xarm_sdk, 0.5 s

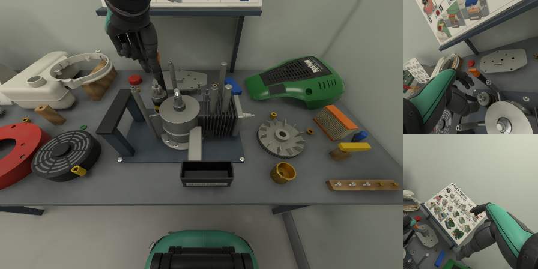R 471 -115 568, 45 21 -87, 79 37 49, 96, tips 15 -12 123, 24 105 124, 6 106 125, -10 40 66, -21 38 61. L 546 124 193, 2 0 -100, -83 -56 -1, 41, tips 15 -19 124, 24 -75 125, 6 -75 125, -10 -40 66, -22 -39 59. Base. Head 0 35. Camera 222 0 364, 59 0 -81, 0 -100 0
right.set_servo_cartesian([471.1, -114.8, 568.1, 150.3, 0.2, 115.1])
right.set_gripper_position(850)
right.move_thumb(15.1, -12.3, 123.0)
right.move_index(23.9, 105.4, 124.3)
right.move_middle(6.1, 106.4, 125.3)
right.move_ring(-10.2, 40.1, 66.0)
right.move_little(-21.1, 38.5, 60.9)
left.set_servo_cartesian([545.8, 123.8, 193.2, -179.3, -0.7, -56.1])
left.set_gripper_position(361)
left.move_thumb(15.3, -19.2, 124.5)
left.move_index(23.6, -74.9, 125.3)
left.move_middle(6.4, -74.9, 125.0)
left.move_ring(-9.8, -39.9, 66.0)
left.move_little(-21.5, -39.4, 59.2)
base.move(0.0, 0.0, 0.0)
head.move(0.1, 35.5)

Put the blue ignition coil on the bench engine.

right.set_servo_cartesian([471.0, -115.4, 568.1, 150.3, 0.2, 115.1])
right.move_thumb(14.9, -12.0, 123.1)
right.move_index(23.1, 105.7, 124.2)
right.move_middle(6.0, 106.4, 125.3)
right.move_ring(-10.2, 40.1, 65.8)
right.move_little(-21.0, 38.2, 60.7)
left.set_servo_cartesian([545.8, 123.4, 193.3, -179.3, -0.7, -56.1])
left.set_gripper_position(363)
left.move_thumb(15.4, -19.2, 124.5)
left.move_index(23.6, -74.7, 125.2)
left.move_middle(6.4, -74.7, 124.9)
left.move_ring(-9.8, -39.9, 66.1)
left.move_little(-21.1, -39.2, 59.3)
base.move(0.9, 35.2, 0.0)
